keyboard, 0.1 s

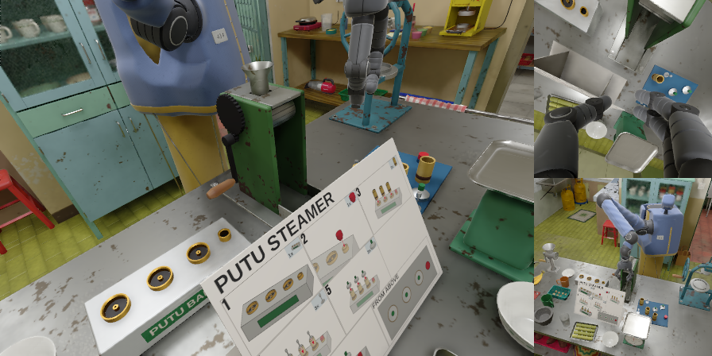R 140 170 468, 0 100 0, 39 0 92, 37, tips 0 -30 177, 15 29 178, -15 29 178. Base. Camera 529, -6 59 80, 99 11 0

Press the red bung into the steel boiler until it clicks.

> a1 x1 B 8 28 1.7
